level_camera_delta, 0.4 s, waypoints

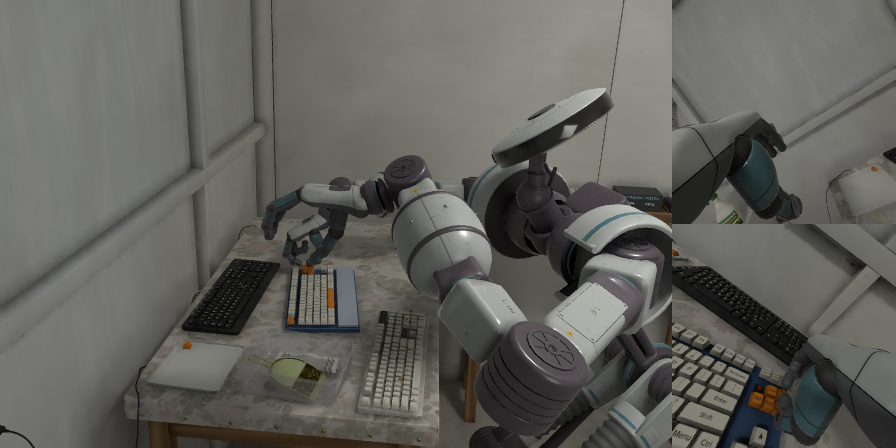R -91 839 1924, 0 100 0, -99 0 10, 3, tips 24 40 133, 28 71 136, 9 56 78. L -74 489 1233, -52 85 5, 85 52 -9, 77, tips 21 -9 153, 30 -107 154, 6 -107 154. Base. Camera 873, 0 34 94, 100 -1 0

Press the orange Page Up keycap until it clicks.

R500497501500500500507t500497500i499507500m500499507 L500500500500500500501t500500500i500500500m500500500 B500500500
